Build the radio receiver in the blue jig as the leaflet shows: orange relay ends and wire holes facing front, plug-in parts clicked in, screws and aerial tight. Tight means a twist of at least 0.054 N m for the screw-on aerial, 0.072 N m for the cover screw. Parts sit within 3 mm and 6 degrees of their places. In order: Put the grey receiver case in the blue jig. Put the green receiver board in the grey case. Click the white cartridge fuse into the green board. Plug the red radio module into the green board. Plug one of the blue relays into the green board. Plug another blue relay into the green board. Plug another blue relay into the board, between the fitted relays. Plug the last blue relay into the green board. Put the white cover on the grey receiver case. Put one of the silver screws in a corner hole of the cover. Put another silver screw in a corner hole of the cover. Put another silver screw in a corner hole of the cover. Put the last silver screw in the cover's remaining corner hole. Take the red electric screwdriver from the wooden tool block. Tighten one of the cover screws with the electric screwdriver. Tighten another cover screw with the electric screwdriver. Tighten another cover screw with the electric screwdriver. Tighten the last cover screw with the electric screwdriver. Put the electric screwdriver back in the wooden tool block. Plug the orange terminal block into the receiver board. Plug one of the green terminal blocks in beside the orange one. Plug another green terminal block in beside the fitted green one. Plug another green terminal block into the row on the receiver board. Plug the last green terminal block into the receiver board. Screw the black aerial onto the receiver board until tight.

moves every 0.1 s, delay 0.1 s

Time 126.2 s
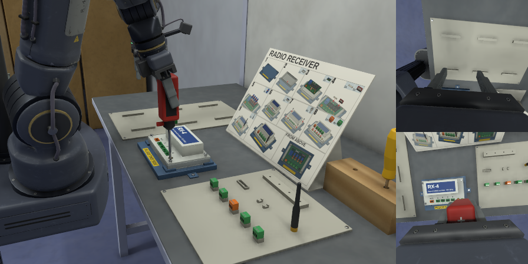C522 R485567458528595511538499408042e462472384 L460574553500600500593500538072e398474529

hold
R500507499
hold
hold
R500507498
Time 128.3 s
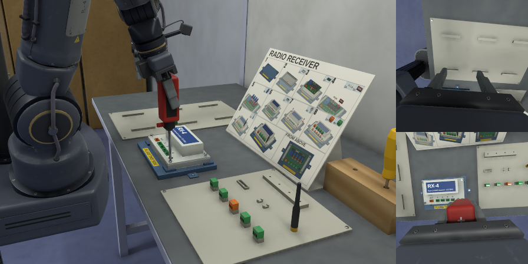C522 R486568458528595512541500409042e462472384 L460574553500600500593500538072e398474529

R499486499501497500500
R497474503
R489476522500500499500
R481486544500501499500
R478494555500502500500
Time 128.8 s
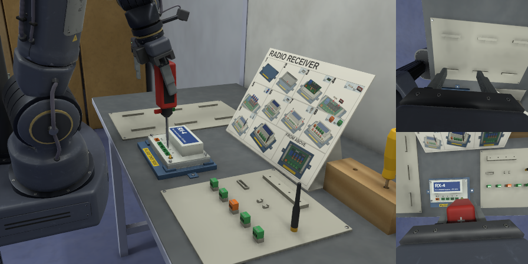C522 R482559467528595513543500410042e464472387 L460573553500600500593500538072e397474529

R476494557500503500500
R475494556
R477496553501502500500
R481501544
R486505532501501500500e504510536
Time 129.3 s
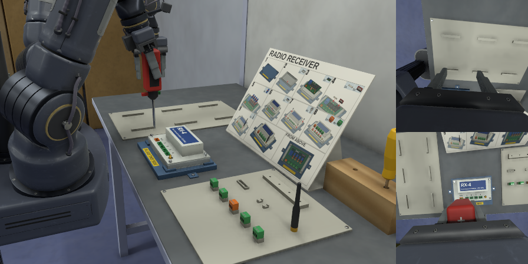C522 R470558495528595512539500408042e471477417 L460574553500600500593500538072e397474528

R493507515
R497507503
R499505498500500500500
hold
hold
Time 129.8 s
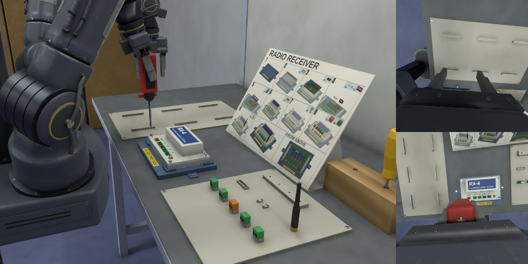C522 R468562500529595512538500408042e472479422 L460574553500600500593500538072e397474529

hold
R500498498
hold
hold
hold
R499506499
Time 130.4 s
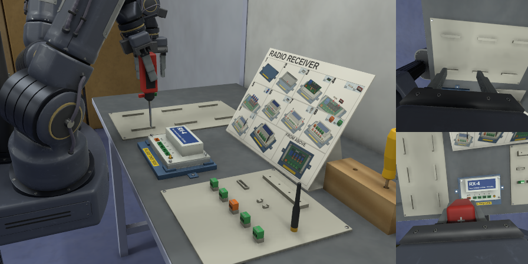C522 R468561500528595512538500408042e472479422 L460574553500600500593500538072e397474529

R500512499
R500512498
R499508498
R499506498
R499504499
